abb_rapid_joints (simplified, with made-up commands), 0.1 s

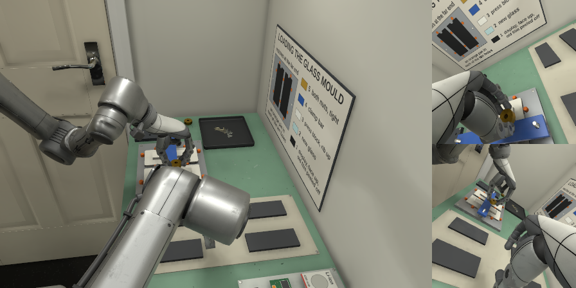R joints 56 49 -58 106 88 -51 -22, 622 -74 93, 2 12 -99, 17 98 12, 24, tips 15 23 122, 17 79 123, 7 47 80, -11 43 71. L joints 23 14 -31 121 -7 -111 52, 568 166 74, 0 1 -100, -95 -31 -1, 21, tips 15 -32 134, 26 -69 135, 6 -70 136, -11 -46 60. Torso joints 720. Base. Camera 556 -504 611, 14 80 -58, 99 -16 2
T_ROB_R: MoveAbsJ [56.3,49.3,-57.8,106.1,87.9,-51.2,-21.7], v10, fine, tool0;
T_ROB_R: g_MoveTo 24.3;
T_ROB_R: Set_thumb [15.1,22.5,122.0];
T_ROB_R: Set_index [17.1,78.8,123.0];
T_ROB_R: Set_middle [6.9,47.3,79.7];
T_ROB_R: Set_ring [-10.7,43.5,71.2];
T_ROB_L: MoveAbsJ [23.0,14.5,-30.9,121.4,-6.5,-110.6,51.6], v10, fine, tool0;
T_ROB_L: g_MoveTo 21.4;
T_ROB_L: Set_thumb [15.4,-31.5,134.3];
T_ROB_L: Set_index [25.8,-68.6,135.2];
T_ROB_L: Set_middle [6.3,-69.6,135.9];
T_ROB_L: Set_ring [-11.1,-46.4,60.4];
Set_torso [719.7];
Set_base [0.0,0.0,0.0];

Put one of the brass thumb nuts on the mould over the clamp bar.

T_ROB_R: g_MoveTo 24.7;
T_ROB_R: Set_thumb [15.1,22.8,121.9];
T_ROB_R: Set_index [17.0,78.8,122.9];
T_ROB_R: Set_middle [6.9,47.2,79.2];
T_ROB_R: Set_ring [-10.7,43.6,70.9];
T_ROB_L: MoveAbsJ [23.0,12.7,-34.3,122.0,-6.2,-109.5,50.6], v300, fine, tool0;
T_ROB_L: g_MoveTo 6.6;
T_ROB_L: Set_thumb [16.4,-46.4,130.3];
T_ROB_L: Set_index [25.0,-61.9,133.7];
T_ROB_L: Set_middle [6.1,-61.7,133.0];
T_ROB_L: Set_ring [-11.1,-46.1,60.0];
Set_base [0.1,0.0,0.0];
